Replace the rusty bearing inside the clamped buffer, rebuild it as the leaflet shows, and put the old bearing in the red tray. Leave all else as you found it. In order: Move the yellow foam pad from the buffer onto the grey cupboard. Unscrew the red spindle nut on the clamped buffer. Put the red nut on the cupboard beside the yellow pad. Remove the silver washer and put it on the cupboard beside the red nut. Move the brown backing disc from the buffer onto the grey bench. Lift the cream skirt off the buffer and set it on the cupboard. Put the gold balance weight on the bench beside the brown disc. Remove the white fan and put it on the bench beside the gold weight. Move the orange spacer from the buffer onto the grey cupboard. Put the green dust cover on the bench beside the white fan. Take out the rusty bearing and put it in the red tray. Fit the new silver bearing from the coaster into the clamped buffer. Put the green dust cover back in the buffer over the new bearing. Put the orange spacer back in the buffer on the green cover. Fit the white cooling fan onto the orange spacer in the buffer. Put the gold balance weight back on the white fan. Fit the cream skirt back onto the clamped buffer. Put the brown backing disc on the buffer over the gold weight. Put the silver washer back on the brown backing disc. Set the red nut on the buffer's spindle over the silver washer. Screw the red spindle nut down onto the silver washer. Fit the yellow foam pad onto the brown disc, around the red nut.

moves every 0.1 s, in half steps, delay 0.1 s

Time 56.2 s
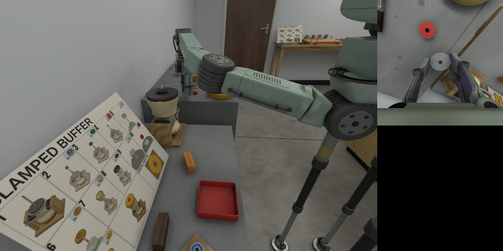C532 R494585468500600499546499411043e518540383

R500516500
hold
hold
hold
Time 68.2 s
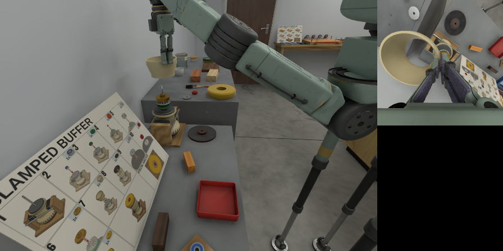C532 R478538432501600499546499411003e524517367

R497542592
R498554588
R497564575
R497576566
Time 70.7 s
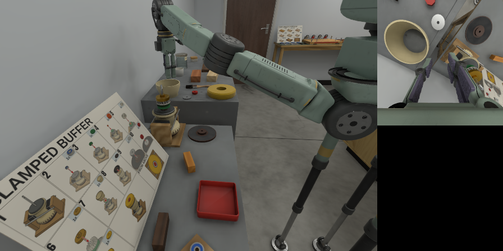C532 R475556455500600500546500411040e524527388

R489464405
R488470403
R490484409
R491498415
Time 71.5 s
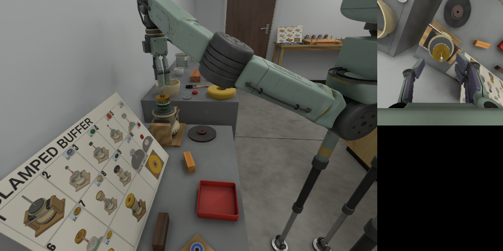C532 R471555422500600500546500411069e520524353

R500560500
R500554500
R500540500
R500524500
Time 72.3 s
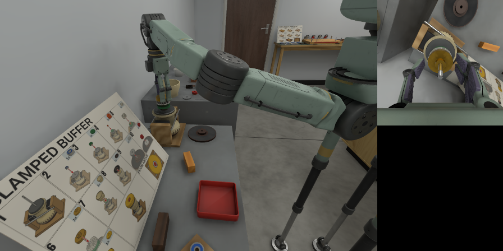C532 R471570422500600500546500411069e517532348

R500500500500500500460
R500500500500500500460
R501500502500500500460
R500500500500500500490
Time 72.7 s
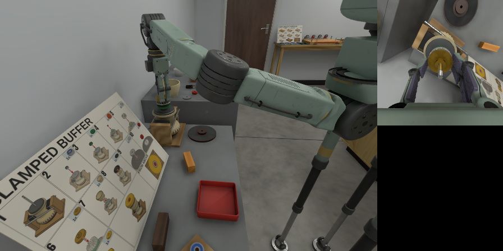C532 R471569422500600500546500411054e517532348

R500500500500500500490
R500500500500500500490
hold
hold
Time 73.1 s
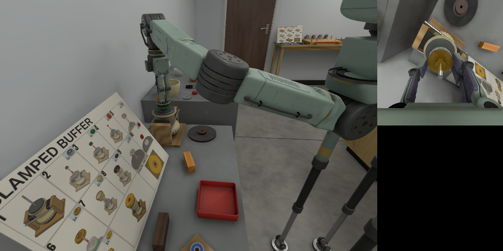C532 R471569422500600500546500411054e517532348

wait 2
R500482500
R500462500
R501448502
R501442502
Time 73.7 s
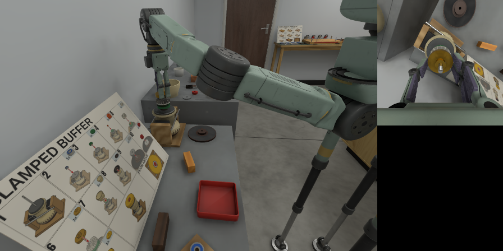C532 R471564422500600500546500411054e518530349

R500440500
R504442498
R518452490
R535462481
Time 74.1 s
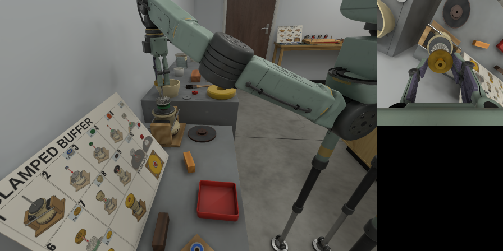C532 R472552422500600500546500411054e520524353

R559476465
R580494454
R583520450
R582544453
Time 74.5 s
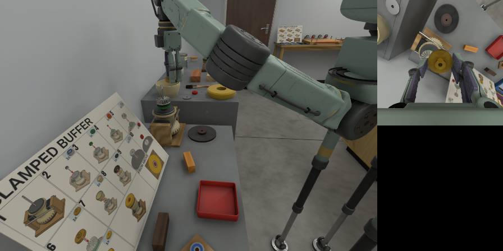C532 R485549414498600500546501411054e523521341

R576564458
R570574460
R563580463
R561584464e516534439
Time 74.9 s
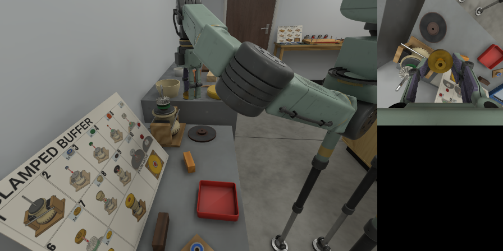C532 R501563404499600500546500411054e526526323

R558586467e516532446
R556590468
R552590470
R550590470
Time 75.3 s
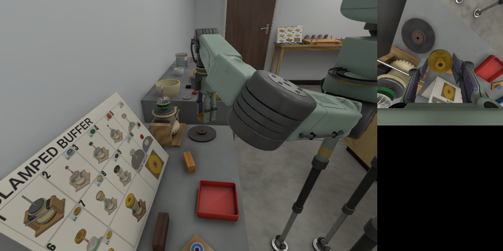C532 R514583397499600500546500411054e529534311

R549590473
R548592474
R536588478
R524574486
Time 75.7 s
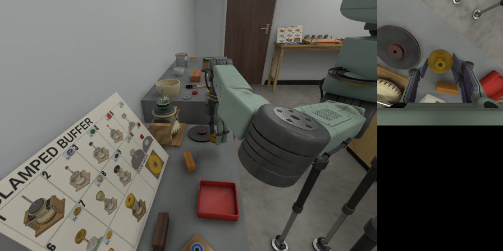C532 R524603391500600499546500411054e532543302

R514552492
R506534498500500500515
R502516499
hold
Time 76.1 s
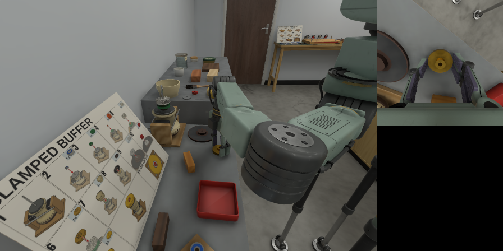C532 R527614390500600499546500411062e532549300

hold
hold
hold
R498478501
R496454502
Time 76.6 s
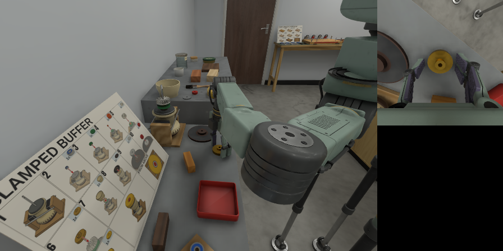C532 R527614390500600499546500411069e533549300

R487434505
R477420512
R465414521
R455414527
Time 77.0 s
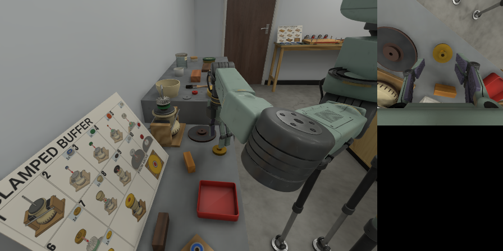C532 R524601391500600500546500411069e533543301

R451416529
R450414530
R446414531
R446418531
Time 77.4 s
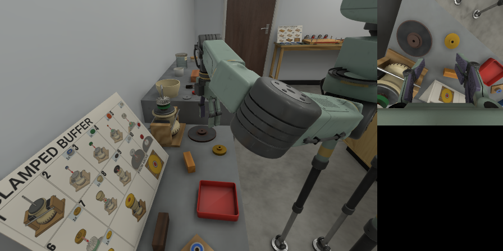C532 R512579398500600500546500411069e529532312

R443420535
R441424535
R437428537
R434432538
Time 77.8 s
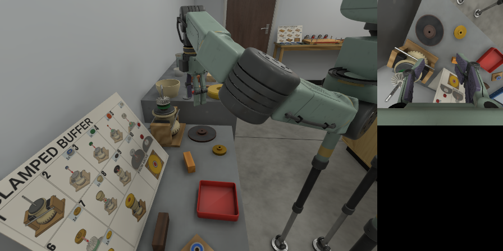C532 R501564404500600500546499411069e526527321

R426442542
R421458544
R415478546
R416500548
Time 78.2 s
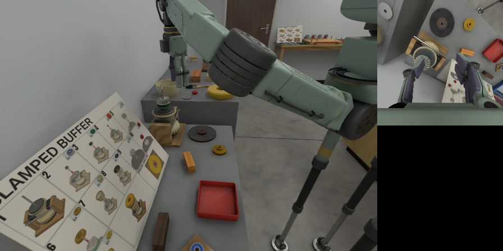C532 R484550415501600500546499411069e522522342

R434520538
R456536525
R476552510
R490568502
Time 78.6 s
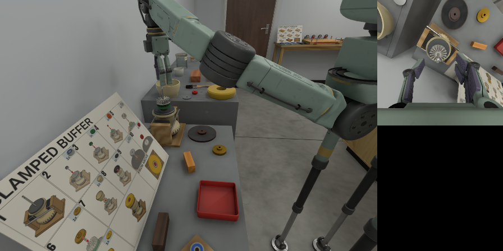C532 R472554421501600499546499411069e520524352

R497576499
R500570500
R500550500
R500532500
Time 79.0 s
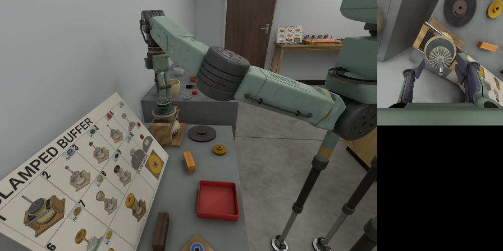C532 R471569422500600499546500411069e517531348

R500516500
hold
R502500499
R503500501500500500460
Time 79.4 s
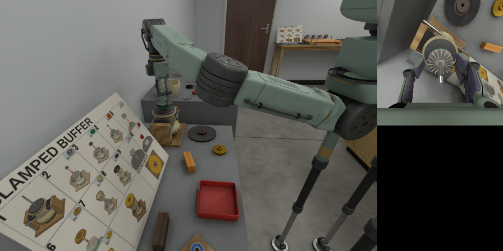C532 R471573422500600499546500411069e517533347

R500500500500500500460
R500500500500500500460
R500500500500500500460
R500500500500500500460
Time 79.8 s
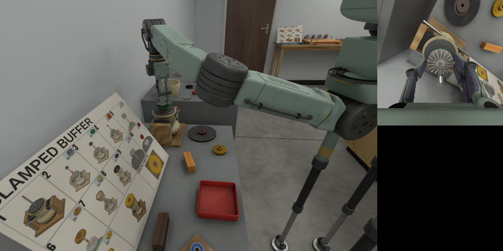C532 R471573422500600499546500411057e517533347

R500500500500500500490
R500500500500500500490
R500500500500500500490
hold
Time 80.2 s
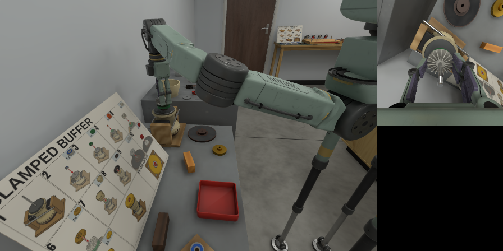C532 R471573422500600500546500411056e517533347

hold
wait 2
R500478500
R500454500
R501438502
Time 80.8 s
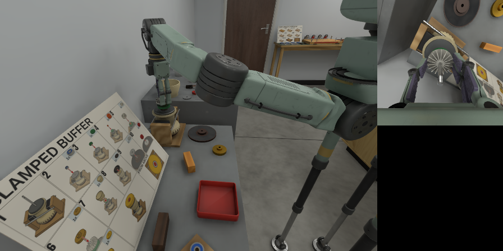C532 R471572422500600500546500411055e517532347

R501434502
R500432500
R502436499
R511448489
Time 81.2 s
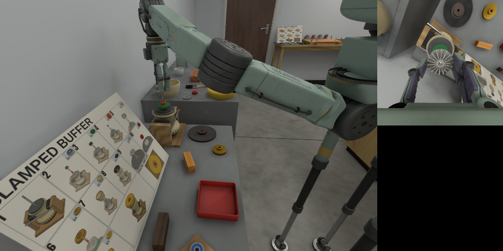C532 R471557422500600500546500411055e519526351

R523460477
R539478464
R551498455
R555524449
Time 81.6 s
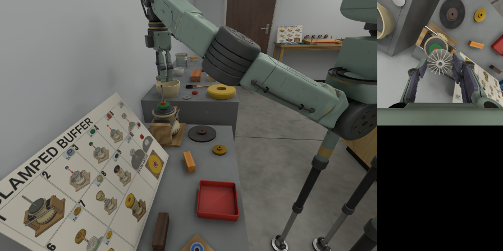C532 R476549417499600500546500411055e522521347

R555550449
R550570453
R548580458
R543586463
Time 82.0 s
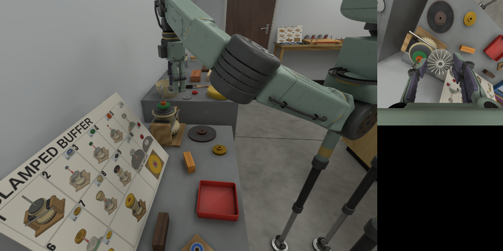C532 R487558407498600500546500411055e524525329

R539588464
R536590466
R534590468
R533588471
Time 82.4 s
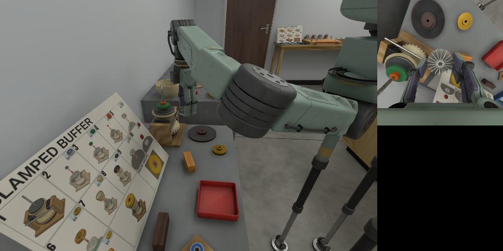C532 R496577399499600500546500411055e526534316

R533592471
R530590472
R528590473
R522584480
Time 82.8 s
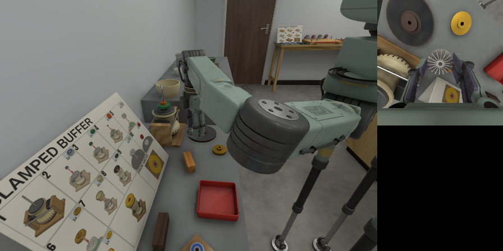C532 R504599392499600499546500411055e529546305

R516574487
R508552492
R503534497500500500515
R500514500
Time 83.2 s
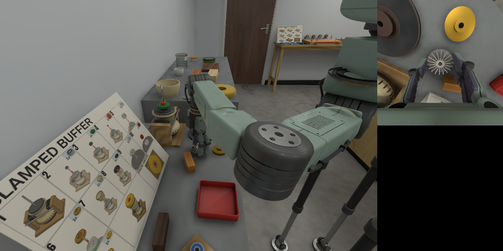C532 R507613389500600500546500411055e530551302

hold
hold
hold
hold
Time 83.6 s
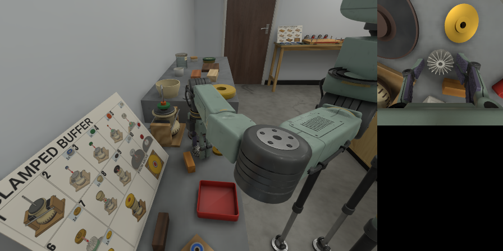C532 R507615389500600499546500411071e530552302

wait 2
R500484500
R498462501500500500464
R490434506
R483414516
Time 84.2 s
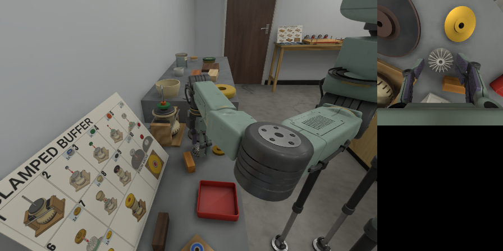C532 R507611390500600500546500411070e530550302

R476406525
R469402530
R466404532
R464404532
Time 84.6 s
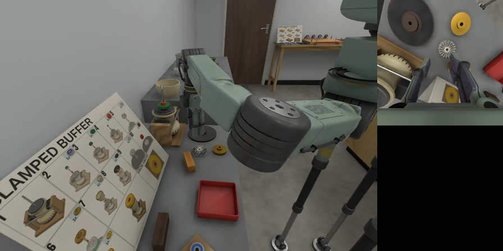C532 R501590394500600500546500411040e528540309

R462408533
R461408536
R458410539
R454412541500500500500
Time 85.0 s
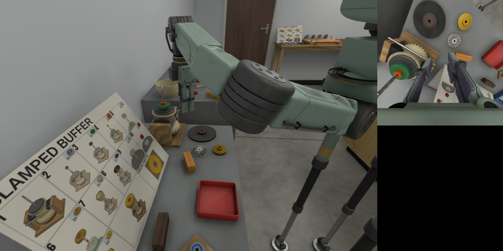C532 R493570402500600500546500411035e525530320

R449420545
R442430552
R439458556
R440488553
